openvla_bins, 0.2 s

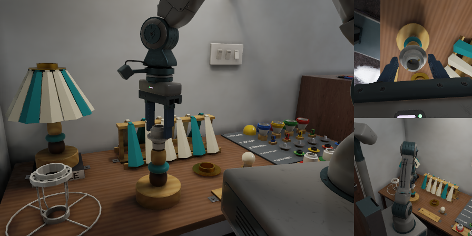R -45 29 608, -3 96 26, -66 -22 72, 61. Base. Camera 1157, 2 -96 -26

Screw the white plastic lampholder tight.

128 128 128 131 45 104 140 128 128 128
